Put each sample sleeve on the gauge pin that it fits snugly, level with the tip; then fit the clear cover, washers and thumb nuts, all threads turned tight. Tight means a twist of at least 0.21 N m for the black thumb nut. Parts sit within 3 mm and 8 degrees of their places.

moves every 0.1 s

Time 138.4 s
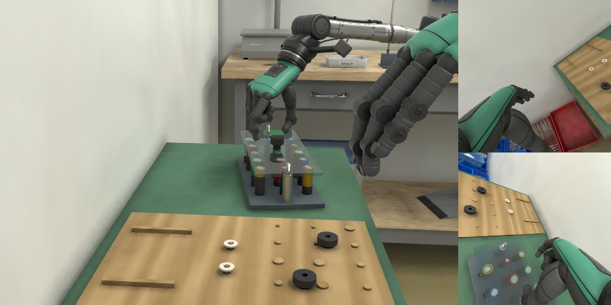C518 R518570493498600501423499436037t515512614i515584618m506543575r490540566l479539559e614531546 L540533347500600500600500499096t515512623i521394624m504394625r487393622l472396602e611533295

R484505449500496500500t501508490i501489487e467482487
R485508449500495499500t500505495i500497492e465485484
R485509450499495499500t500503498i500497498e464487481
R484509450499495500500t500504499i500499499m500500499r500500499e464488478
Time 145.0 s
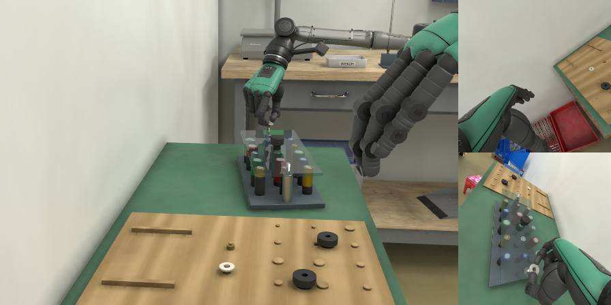C518 R520578541500600501449501414008t518530607i518562609m506545563r490543556l478542550e610535546 L540533347500600500600500499096t515512623i521394624m504394625r487393622l472396602e611533295

R499505499
R500507500e500498500
R500509500
R500509499t500503499i502491496
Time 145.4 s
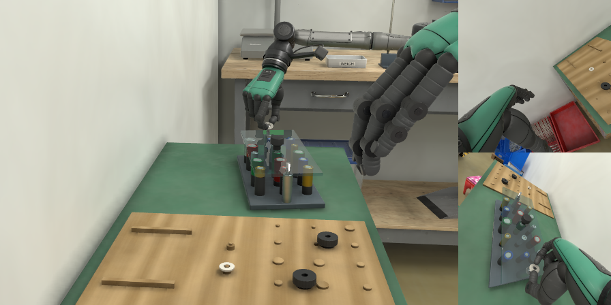C518 R520581541500600500449500414006t518532604i518562609m506545563r490543556l478542550e610534545 L540532347500600500600500499096t515512623i521394624m504394625r487393622l472396602e612533295

R500509499
R500509499
hold
R500509499500499499500
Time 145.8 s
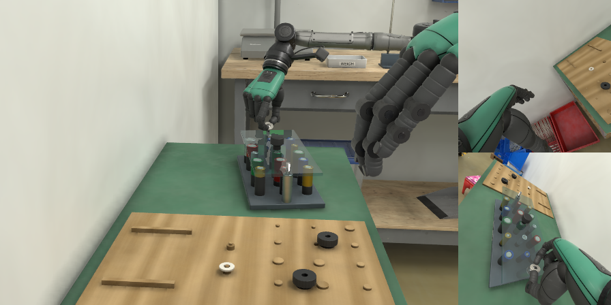C518 R520581541499600500449499414006t518532603i518562609m506545563r490543556l478542550e610535545 L541533347500600500600500499096t515512623i521394624m504394625r487393622l472396602e612533295

hold
Rt500504500i500495498
Ri500496499
Rt500505499
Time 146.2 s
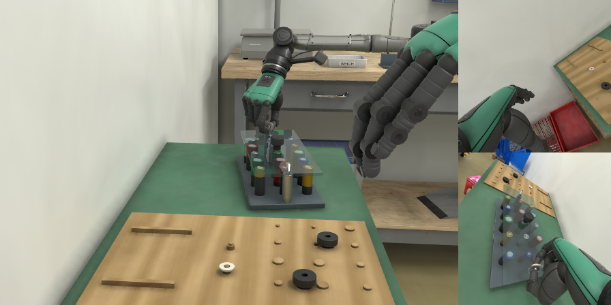C518 R520583540500600500450500414001t518535605i519555607m506545562r490543556l478542550e610535545 L540533347500600500600500499096t515512623i521394624m504394625r487393622l472396602e612533295

Ri501494498
Rt500505498
hold
Rt500504499i501495498
R500500501500502500500t500501499i500498499
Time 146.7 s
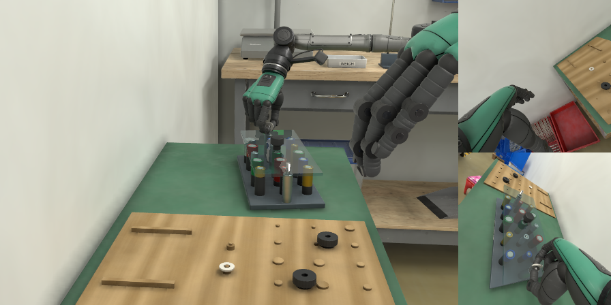C518 R520583540500600500449500414000t518535606i519555608m506545562r490543556l478542550e610535545 L540533347500600500600500499096t515512623i521394624m504394625r487393622l472396602e612533295

R500500501500503500500t500499500i500501500
R500500501500503500500t500498500
R500499501500503500500t500497501i500502500
R500497501t500497501
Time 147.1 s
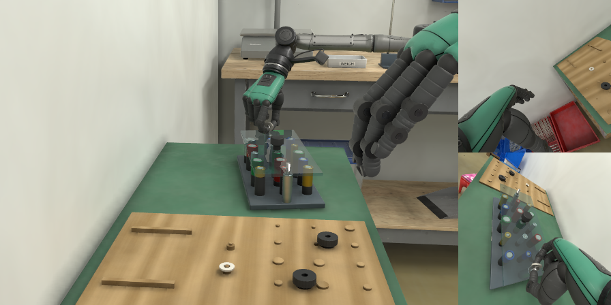C518 R520583540500600500445500416004t518533606i519558608m506545562r490543556l478542550e611535546 L540533347500600500600500499096t515512623i521394624m504394625r487393622l472396602e612533295

R500494500t500495501i499506499m500500501r500499501l500499501
R500486499t499491500i498513499m500499505r500498504l500498503
R499478496500501500500t499488501i498517499m500498507l501497504
R497476486t499492501i498511500m500498508r500499506l501499504
